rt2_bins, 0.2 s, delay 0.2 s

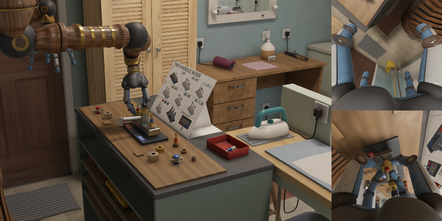R 659 135 107, 0 -20 -98, 47 -86 18, 40, tips 0 -30 179, 30 0 179, 0 30 179, -30 0 179. L 342 487 283, 0 0 -100, 0 -100 0, 195, tips 0 110 179, 110 0 179, 0 -110 179, -110 0 179. Base. Camera -133 -1830 884, 40 85 -35, 90 -43 -1

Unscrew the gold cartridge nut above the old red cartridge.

0 128 128 128 128 127 127 221 128 132 128 125 128 128 128 130 127 130 128 128 128 128 128 128 128 128 0 128 128 128 128 128 128 128 128 128 128 128 128 128 128 128
